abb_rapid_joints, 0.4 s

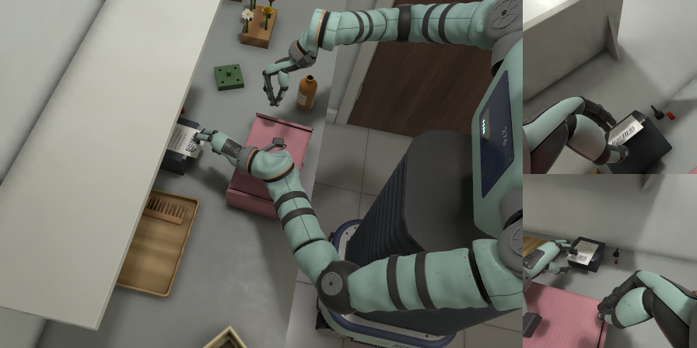R joints 38 41 -25 113 74 -100 109, 506 -142 158, -9 54 -84, 92 -28 -28, 0, tips 12 33 104, 18 40 105, 4 40 104. L joints 56 21 -64 75 -16 -51 113, 637 -25 99, 60 -28 -75, -76 8 -64, 33, tips 12 -16 105, 18 -62 105, 3 -62 105. Torso joints 236. Base. Camera 444 496 982, 5 -47 -88, -98 -21 5
T_ROB_R: MoveAbsJ [37.9,41.0,-25.0,113.3,74.5,-99.7,108.5], vmax, fine, tool0;
T_ROB_R: g_MoveTo 0.0;
T_ROB_R: Set_thumb [11.7,32.9,104.2];
T_ROB_R: Set_index [18.5,39.8,104.7];
T_ROB_R: Set_middle [3.8,39.9,104.0];
T_ROB_L: MoveAbsJ [55.8,20.8,-64.0,75.1,-15.6,-51.4,113.2], vmax, fine, tool0;
T_ROB_L: g_MoveTo 33.1;
T_ROB_L: Set_thumb [12.3,-16.2,104.9];
T_ROB_L: Set_index [18.3,-61.8,105.4];
T_ROB_L: Set_middle [3.4,-62.0,105.3];
Set_torso [236.1];
Set_base [0.0,0.0,0.0];

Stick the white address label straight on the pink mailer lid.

T_ROB_R: MoveAbsJ [37.8,40.9,-25.1,113.3,74.2,-99.8,108.7], vmax, fine, tool0;
T_ROB_R: Set_thumb [11.7,36.8,103.1];
T_ROB_R: Set_index [18.8,41.6,104.6];
T_ROB_R: Set_middle [3.3,40.4,104.6];
T_ROB_L: MoveAbsJ [56.7,19.2,-64.1,71.5,-16.7,-49.7,113.7], vmax, fine, tool0;
T_ROB_L: g_MoveTo 33.3;
T_ROB_L: Set_index [18.6,-61.4,105.8];
T_ROB_L: Set_middle [3.4,-62.1,105.3];
Set_base [0.1,0.0,0.0];
